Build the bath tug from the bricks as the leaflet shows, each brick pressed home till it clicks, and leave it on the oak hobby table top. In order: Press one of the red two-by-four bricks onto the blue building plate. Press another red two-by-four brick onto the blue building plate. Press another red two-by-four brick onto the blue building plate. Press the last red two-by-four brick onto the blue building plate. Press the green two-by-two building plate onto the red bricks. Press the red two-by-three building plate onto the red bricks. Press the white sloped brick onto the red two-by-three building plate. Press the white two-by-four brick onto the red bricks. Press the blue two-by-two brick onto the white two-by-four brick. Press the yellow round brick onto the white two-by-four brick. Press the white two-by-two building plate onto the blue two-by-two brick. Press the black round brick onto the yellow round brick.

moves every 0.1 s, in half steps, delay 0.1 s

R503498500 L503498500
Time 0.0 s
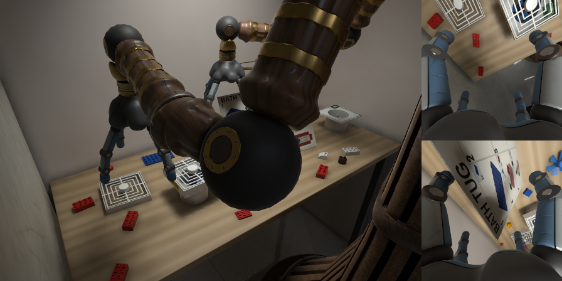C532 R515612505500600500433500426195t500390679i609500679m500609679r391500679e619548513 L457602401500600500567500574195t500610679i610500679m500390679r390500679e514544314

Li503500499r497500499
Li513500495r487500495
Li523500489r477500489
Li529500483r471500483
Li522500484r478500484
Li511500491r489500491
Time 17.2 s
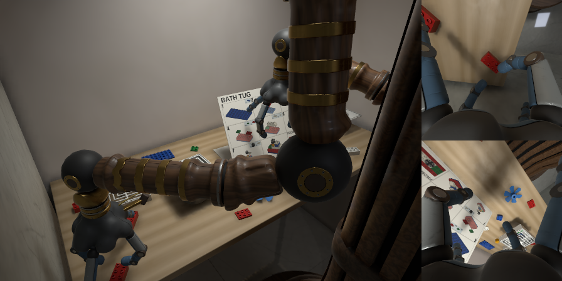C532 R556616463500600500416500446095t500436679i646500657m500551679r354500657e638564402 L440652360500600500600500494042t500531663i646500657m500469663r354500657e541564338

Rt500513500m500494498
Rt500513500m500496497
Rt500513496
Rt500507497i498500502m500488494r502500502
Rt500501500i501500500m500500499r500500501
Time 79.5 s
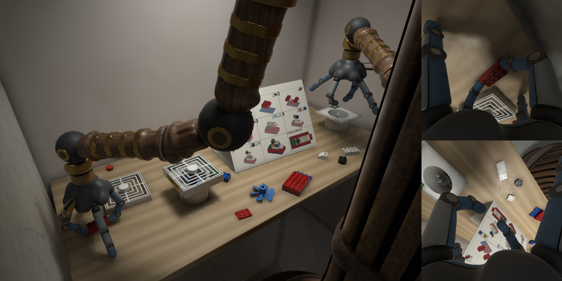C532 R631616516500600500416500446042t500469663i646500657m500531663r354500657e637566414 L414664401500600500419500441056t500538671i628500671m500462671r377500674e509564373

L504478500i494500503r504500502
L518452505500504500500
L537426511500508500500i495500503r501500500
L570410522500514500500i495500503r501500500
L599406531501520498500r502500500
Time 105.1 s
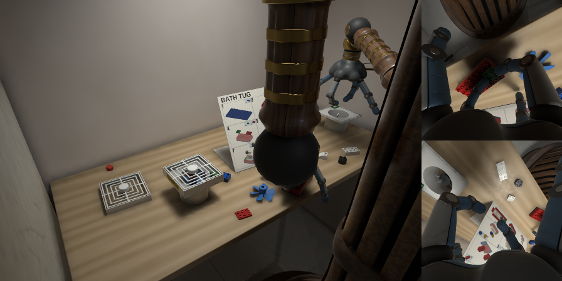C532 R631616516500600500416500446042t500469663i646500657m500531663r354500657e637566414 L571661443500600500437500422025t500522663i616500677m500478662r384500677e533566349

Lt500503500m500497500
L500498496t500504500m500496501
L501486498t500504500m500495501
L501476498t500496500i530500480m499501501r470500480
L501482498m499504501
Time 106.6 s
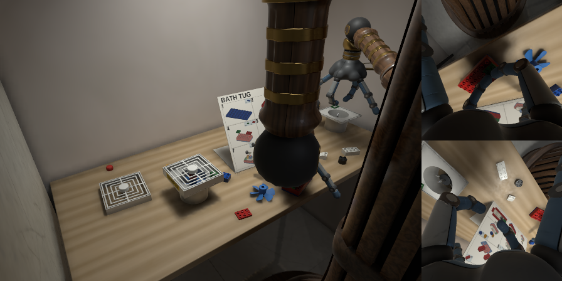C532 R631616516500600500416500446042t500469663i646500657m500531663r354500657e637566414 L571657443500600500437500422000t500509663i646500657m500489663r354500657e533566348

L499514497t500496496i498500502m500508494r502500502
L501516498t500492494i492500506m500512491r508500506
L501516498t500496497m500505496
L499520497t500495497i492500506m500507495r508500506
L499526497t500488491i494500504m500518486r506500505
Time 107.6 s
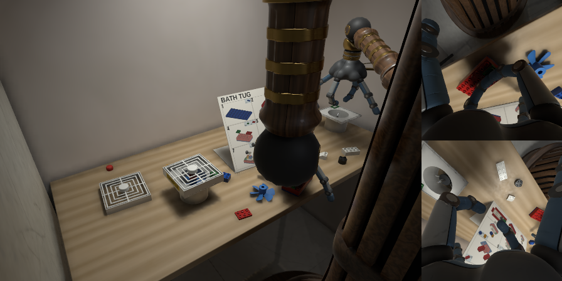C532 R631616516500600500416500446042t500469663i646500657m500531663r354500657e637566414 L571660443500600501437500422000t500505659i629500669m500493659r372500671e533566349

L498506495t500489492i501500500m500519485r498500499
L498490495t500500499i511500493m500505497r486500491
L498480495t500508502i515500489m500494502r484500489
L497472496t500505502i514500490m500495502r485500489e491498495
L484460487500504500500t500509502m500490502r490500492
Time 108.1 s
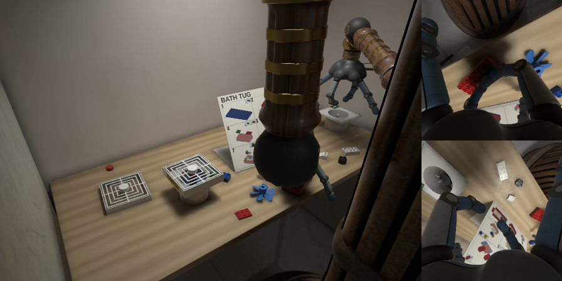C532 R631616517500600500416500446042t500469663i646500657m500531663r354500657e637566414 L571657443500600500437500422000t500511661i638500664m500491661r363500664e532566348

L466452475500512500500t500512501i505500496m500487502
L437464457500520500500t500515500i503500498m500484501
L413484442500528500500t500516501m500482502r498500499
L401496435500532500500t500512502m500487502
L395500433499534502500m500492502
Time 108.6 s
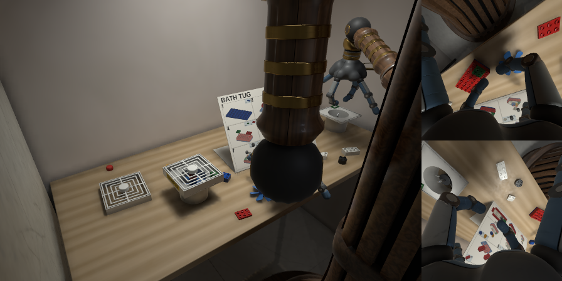C532 R631616516500600500416500446042t500469663i646500657m500531663r354500657e637566414 L555649433501600500424501435041t500531663i646500657m500470663r354500657e529563331

L397500434501534503500
L401500435501532503500
L413500442499528502500
L432502454499522502500
L460506474499512502500
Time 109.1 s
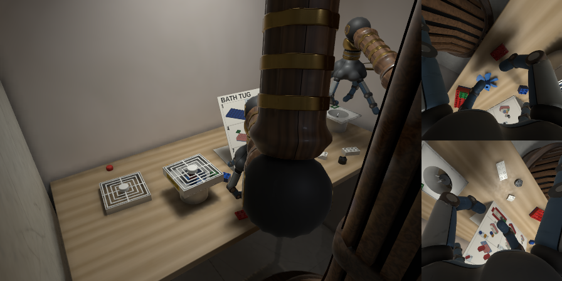C532 R631616516500600500416500446042t500469663i646500657m500531663r354500657e637566414 L527649416500600500408501462050t500535665i646500658m500465665r354500657e523557314

L484510487499504502500
L497512496
L501514498
hold
L501502498
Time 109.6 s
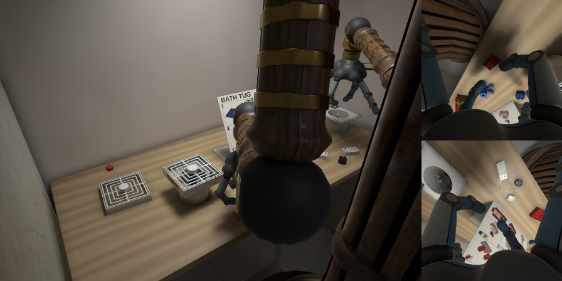C532 R631616516500600500416500446042t500469663i646500657m500531663r354500657e637566414 L525652414500600500407500463050t500535665i646500658m500465665r354500657e523557313

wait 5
L503500499
hold
hold
hold
L501506498
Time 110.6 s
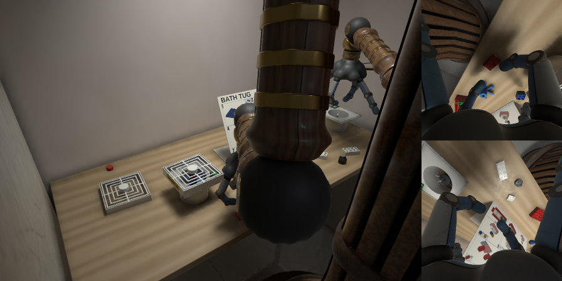C532 R631616516500600500416500446042t500469663i646500657m500531663r354500657e637566414 L525652414500600500407500463050t500535665i646500658m500465665r354500657e523557313

L501514498
L502532501501498498500
L501548503
L500556500
L501554498t500496498m500503498
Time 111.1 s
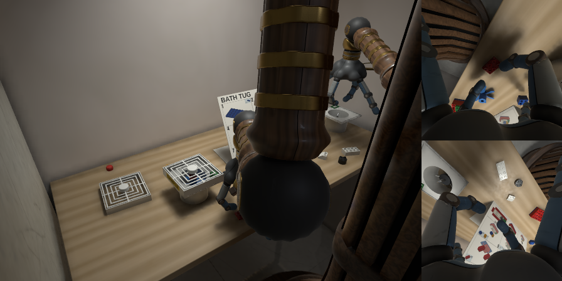C532 R631616516500600500416500446042t500469663i646500657m500531663r354500657e637566414 L526661415501600500407500462050t500535665i646500658m500465665r354500657e523558317

L503538499t500491498m500508498
L501518498t500498499m500501500
L501506498t500497497i498500502m500507495r502500502
Lt500499498i497500503m500503497r503500503
Lr504500503
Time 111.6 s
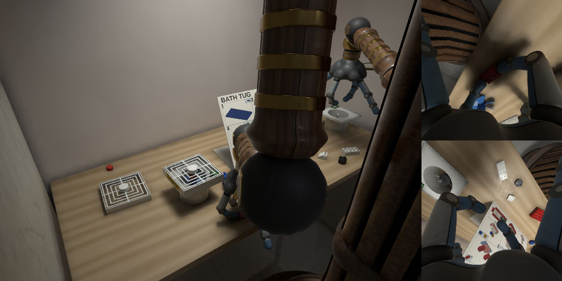C532 R631616516500600500416500446042t500469663i646500657m500531663r354500657e637566414 L526668415501600500407501462041t500530662i645500658m500469662r355500658e524559318

Li498500502
Lt500497499m500503499r502500501
Lr503500502
L499498497
L499490497
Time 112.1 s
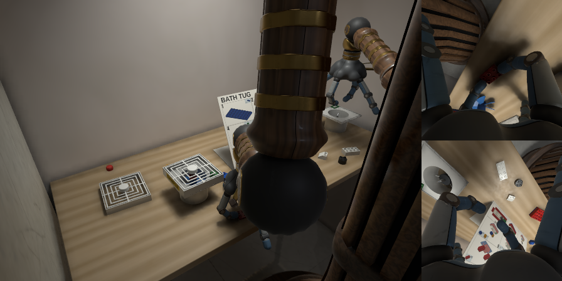C532 R631616516500600500416500446042t500469663i646500657m500531663r354500657e637566414 L526668415501600500407501462041t500530662i642500661m500469662r360500662e524559318

L503478499502498501500
L517450511502496501500i499500500m500505498r501500501
L537428524500492500500t500497499i499500501m500506498r502500502
L563428547500486500500t500496498m500507497r502500502
L585442566499480502500t500495498i501500499r503500502
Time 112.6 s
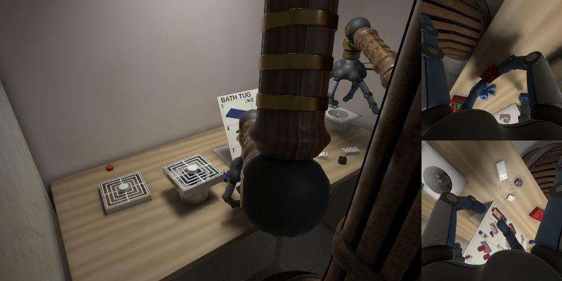C532 R631616516500600500416500446042t500469663i646500657m500531663r354500657e637566414 L534654421500600501410501456041t500530662i640500663m500470662r362500664e525559319

L597466577497476501500t500494497m500508496r503500502
L601486579498476499500t500493497m500509495
L601498579501478498500t500493496i498500502m500511494r502500501
L600498576501478498500t500492496i496500503m500512494r502500502
L601498574501478498500
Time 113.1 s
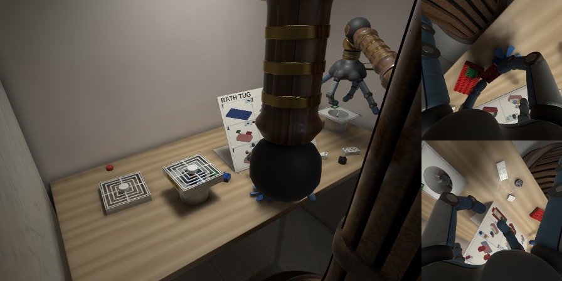C532 R631616516500600500416500446042t500469663i646500657m500531663r354500657e637566414 L561650443499600500422500437040t500529663i638500664m500469663r366500667e531566344

L598498575501478498500t500491494i498500501m500514492r502500502
L596500574501478498500t500490494i498500501m500515491
L588504568501480498500i497500502m500516491r501500500
L565520548501486498500t500489493i495500503m500517490
L538532527501492498500i495500503r502500501
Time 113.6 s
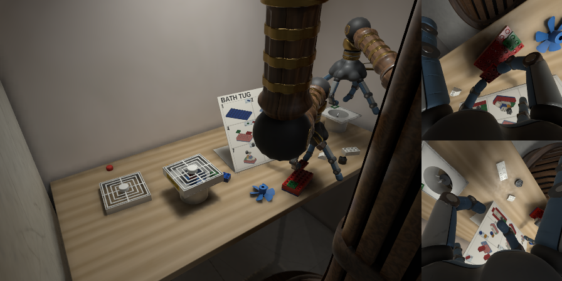C532 R631616516500600500416500446042t500469663i646500657m500531663r354500657e637566414 L585652462498600500436499423040t500529663i633500668m500469663r368500668e536566371

L516530509502496496500t500488492m500518489r503500502
L504520500i497500502m500519488
Lt500487492m500520488r503500502
L499502497
Lt500486491i498500501m499521487r503500501
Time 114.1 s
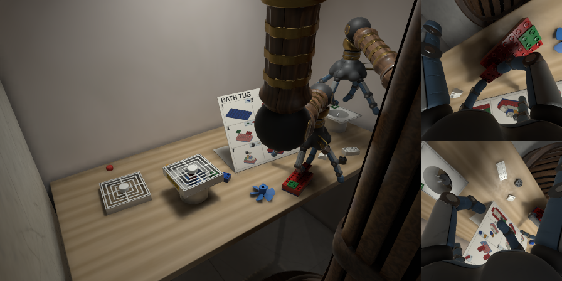C532 R631616516500600500416500446042t500469663i646500657m500531663r354500657e637566414 L587657463500600501437500422040t500529663i628500671m500469664r372500671e537565374

Lt500486490i498500501m499522485r503500501
Lt500485490i497500502m500523485r502500501
hold
Lt500484489i498500501m500524484r502500501
Lt500484488i498500501m500525483
Lt500483488i498500501m500526482r503500502
hold
L499500497t500482487i497500501m500527481r502500501
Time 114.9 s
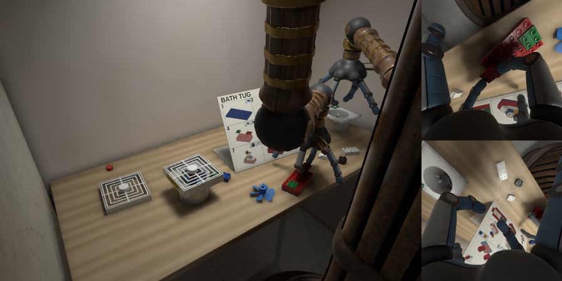C532 R631616516500600500416500446042t500469663i646500657m500531663r354500657e637566414 L587657463500600501437500422040t500529663i623500673m500469664r377500674e537565374

L497506496500498500500
L497514496t500482486i497500501m500528479r502500501
L499512497
L499506497t500481485i498500501m500529478r503500501
L501502498
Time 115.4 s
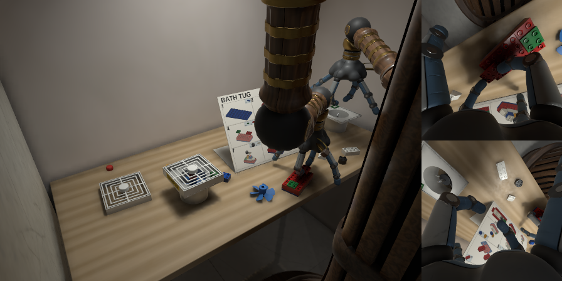C532 R631616516500600500416500446042t500469663i646500657m500531663r354500657e637566414 L587660463500600501438500422040t500529663i620500675m500469664r380500675e537565374

Lt500480485i498500502m499531477r503500501
L498500499
L495500497i497500501r502500501
L498500495
L502502492
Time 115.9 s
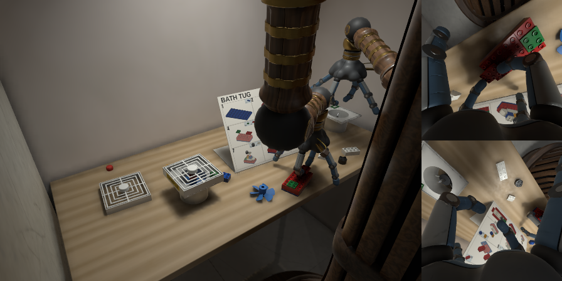C532 R631616516500600500416500446042t500469663i646500657m500531663r354500657e637566414 L587660463500600501438500422040t500529663i616500677m500469664r384500676e537565374

L503504495
L501506498
L498512499
L498518499
L499520497
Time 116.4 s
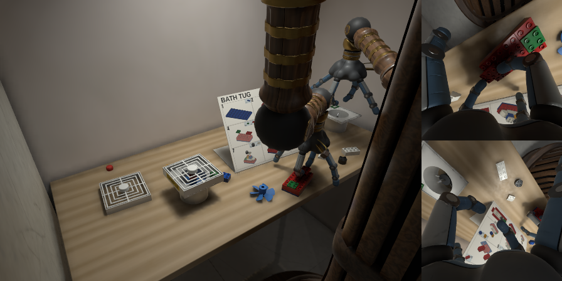C532 R631616516500600500416500446042t500469663i646500657m500531663r354500657e637566414 L587661463500600501438500422040t500529663i616500677m500469663r384500676e537565375

L499522497
hold
hold
R500504500 L498510495t500484490m500525484
R501514498 L498500495t500494497m500509496
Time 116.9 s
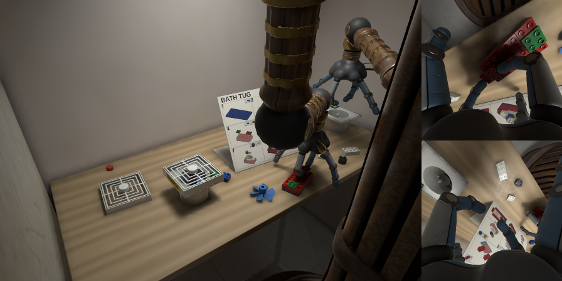C532 R631617516500600500416500446042t500469663i646500657m500531663r354500657e637566414 L587661463500600501438500422041t500529662i616500677m500469663r384500676e537565375

R499532497 L498496495t500501500m500501500
R497550496 Lt500502500m500499500
R498562495 Lt500502499m500497500
R500566496 L499496497t500503500m500496500
R499564497 L501488498t500503502i513500494m500496502r487500494
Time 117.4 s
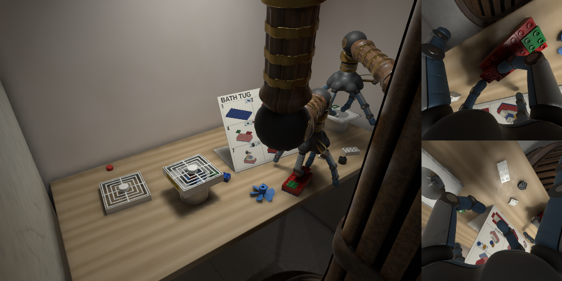C532 R631631516500600499416500446042t500469663i646500657m500531663r354500657e638566413 L587660463500600501438500422045t500532662i616500677m500467663r384500676e537565374

R499558497 L498478499t500499501i530500481m500502500r470500481
R499540497 L488452498t500498499i526500483m500505497r474500483
R499520497 L470426497t500492495i511500493m500515491r490500493
L437410495t500501500i506500495m500501499r495500495
L404404492t500497498i499500501m500508497r501500501
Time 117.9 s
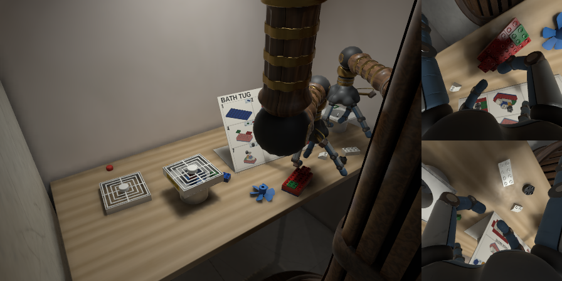C532 R631641516500600500416500446042t500469663i646500657m500531663r354500657e638566412 L580645463500600501438501422033t500528661i643500660m500475659r358500661e535566368

R499498497500500500500 L384404492497500501500t500504502i503500497m500494504r496500497
L377408493t500501500i501500499m500501500r499500499
L374422494t500502502i502500498m500494503r498500498
L375440492t500500501
L375466492i501500499
